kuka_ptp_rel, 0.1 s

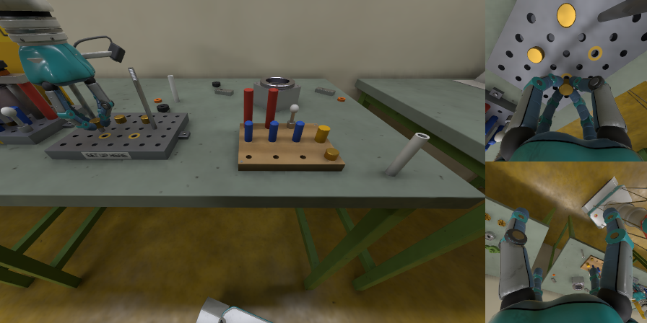R joints 95 104 -57 110 120 -115 -54, 313 -440 1195, 0 -1 -100, 0 100 -1, 126, tips 0 -73 123, 72 0 123, 0 72 123, -72 0 123. L joints 51 91 -64 124 -94 72 -26, 349 398 877, 0 0 -100, 30 -96 0, 16, tips 0 15 123, 15 0 123, 0 -14 123, -15 0 123. Torso joints 429. Base. Camera 157 26 1029, 71 23 -66, 31 -95 0

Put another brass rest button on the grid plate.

L: PTP_REL {A1 -0.28, A2 -0.28, A3 -0.17, A4 -0.21, A5 -0.41, A6 -0.26, A7 0.03}
L: GRIP(1.4)
